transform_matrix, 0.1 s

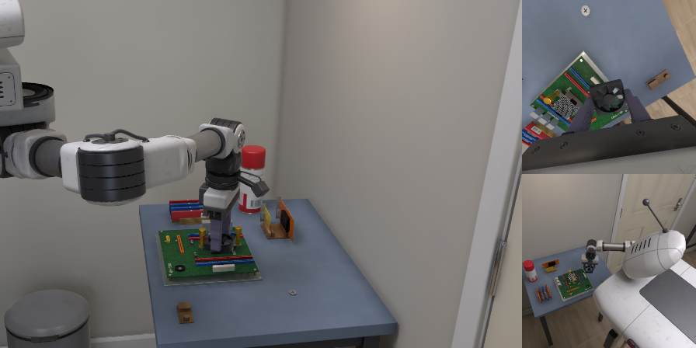R 604 -116 112, 1 2 -100, -64 -77 -2, 53. Base. Camera 99 -1207 725, 44 82 -36, 89 -46 6
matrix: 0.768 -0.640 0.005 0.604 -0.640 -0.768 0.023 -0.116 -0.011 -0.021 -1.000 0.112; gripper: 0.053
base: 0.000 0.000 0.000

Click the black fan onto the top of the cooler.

matrix: 0.891 -0.453 0.008 0.630 -0.453 -0.890 0.055 -0.060 -0.018 -0.053 -0.998 0.111; gripper: 0.047
